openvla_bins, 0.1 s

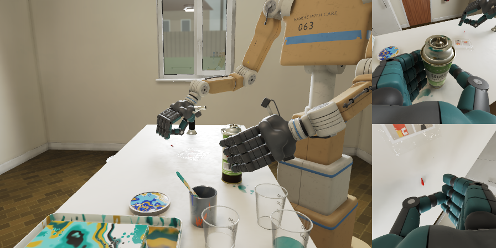R -79 51 1187, -54 84 -7, -66 -47 -59, 0, tips 0 15 162, 43 32 183, 14 32 183, -14 32 183, -43 32 183. L 158 86 796, -77 37 52, 48 -20 86, 59, tips 0 52 180, 43 -32 183, 14 -33 183, -14 -32 183, -43 -32 183. Camera 365, -1 -98 -22

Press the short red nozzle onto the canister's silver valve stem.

131 127 126 125 148 133 1 128 128 128 128 128 128 128 128 128 128 128 128 128 128 128 128 128 128 128 128 128 72 128 128 128 128 128 128 128 128 128 128 128 128 128 128 128
